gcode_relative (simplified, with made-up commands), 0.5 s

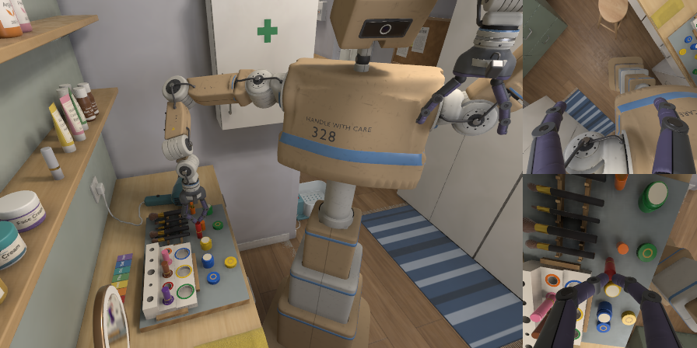R 191 -482 900, 0 0 -100, -74 67 0, 4, tips 0 -10 146, 0 11 146. L 169 226 1387, 0 0 -100, 0 -100 0, 126, tips 0 75 146, 0 -74 147. Base. Camera 844 52 1620, -78 -32 -54, -38 93 -1

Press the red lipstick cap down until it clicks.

T1 G91 G1 X-1.5 Y0.3 Z-13.6 A0.0 B0.0 C0.0 S0.0
T1 M100 (thumb) 0.0 4.7 -0.8
T1 M100 (index) 0.0 -6.5 -1.8
T2 G91 G1 X-0.5 Y1.3 Z-0.1
